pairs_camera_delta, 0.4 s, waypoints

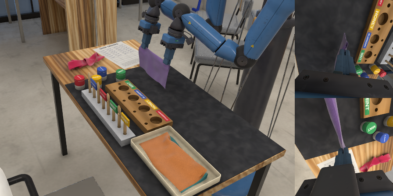R -13 -256 1522, -24 87 44, -81 7 -58, 2. L 88 -164 1391, -24 86 44, -82 7 -57, 1. Base. Camera 790, 6 -83 -56

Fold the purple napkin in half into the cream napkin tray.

R: position x=+2 y=+4 z=-29 rotation rx=-1.9 ry=-1.6 rz=+2.3 grip=-1 | L: position x=+2 y=+4 z=-30 rotation rx=-2.1 ry=-2.2 rz=+2.3 grip=-1 | base forward=+0 left=+0 turn_left=+0.0
